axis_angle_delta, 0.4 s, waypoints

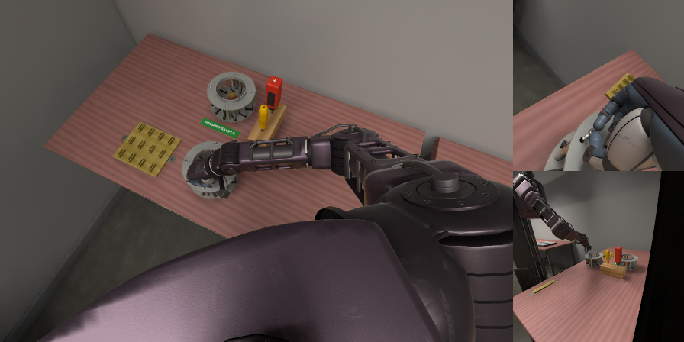R 387 53 114, -5 9 -99, 50 86 6, 0, tips 14 29 91, 16 46 92, 5 36 60, -8 34 54, -18 34 48. Base. Head -20 67. Camera 106 -22 787, 37 -13 -92, -34 -94 0

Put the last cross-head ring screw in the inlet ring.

position: 0.0 0.0 -0.3; rotation: 0.97 -0.20 -0.11 0.3; gripper: 0.0; thumb: 0.0 0.1 0.0; index: 0.0 -0.1 -0.1; middle: 0.0 0.0 0.0; ring: 0.0 0.0 0.1; little: 0.0 0.0 0.0
